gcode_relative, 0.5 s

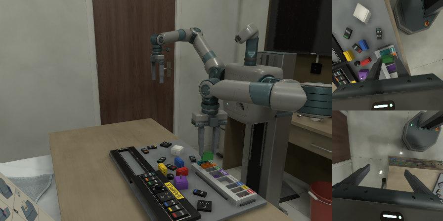R 383 -501 255, 0 0 -100, 0 100 0, 128. L 487 294 97, 0 -1 -100, -99 16 0, 44. Base. Camera 1018 1086 545, -39 -88 -28, -92 40 1

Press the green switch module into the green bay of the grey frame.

T2 G91 G1 X3.3 Y21.6 Z-19.7 A-0.1 B0.1 C7.4 S30.6
